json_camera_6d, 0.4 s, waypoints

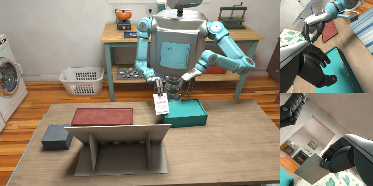R 114 8 1102, 18 90 -40, 10 -42 -90, 0, tips 15 42 124, 21 53 125, 4 55 125. L 273 -20 1163, 1 84 54, 96 -16 24, 34, tips 15 -22 124, 22 -71 125, 4 -71 125. Base. Camera 1592, 0 -82 -57
{"right": {"position": [0.114, 0.008, 1.102], "rotation": [0.979, -0.119, 0.167, 0.103, -0.419, -0.902], "gripper": 0.000, "thumb": [0.015, 0.042, 0.124], "index": [0.021, 0.053, 0.125], "middle": [0.004, 0.055, 0.125]}, "left": {"position": [0.273, -0.020, 1.163], "rotation": [-0.286, -0.516, 0.807, 0.958, -0.159, 0.238], "gripper": 0.034, "thumb": [0.015, -0.022, 0.124], "index": [0.022, -0.071, 0.125], "middle": [0.004, -0.071, 0.125]}, "base": [0.000, 0.000, 0.000]}

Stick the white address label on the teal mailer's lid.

{"right": {"position": [0.114, 0.009, 1.102], "rotation": [0.979, -0.118, 0.166, 0.103, -0.418, -0.903], "gripper": 0.000, "thumb": [0.016, 0.049, 0.121], "index": [0.020, 0.049, 0.123], "middle": [0.004, 0.053, 0.124]}, "left": {"position": [0.272, -0.020, 1.162], "rotation": [-0.286, -0.517, 0.807, 0.958, -0.158, 0.238], "gripper": 0.034, "thumb": [0.015, -0.022, 0.124], "index": [0.022, -0.072, 0.125], "middle": [0.004, -0.071, 0.125]}, "base": [-0.031, 0.101, -0.062]}
